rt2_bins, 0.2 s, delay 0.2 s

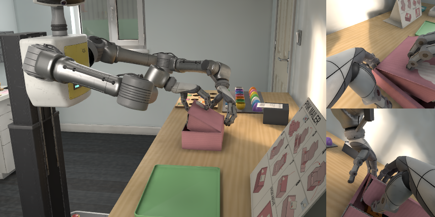R 626 62 955, 37 11 -92, 93 -1 37, 58, tips 12 12 134, 25 86 136, 6 87 135, -11 84 131. L 701 108 902, -44 -37 -82, -80 57 17, 91, tips 10 2 134, 25 -106 135, 6 -104 135, -11 -105 131. Base. Camera 755 -1296 1347, -20 94 -28, 98 20 -3

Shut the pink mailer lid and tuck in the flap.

0 128 128 127 128 127 128 152 128 129 127 128 127 128 128 126 128 128 128 128 128 128 128 128 128 128 35 128 128 128 128 129 128 128 128 128 128 128 128 128 128 128
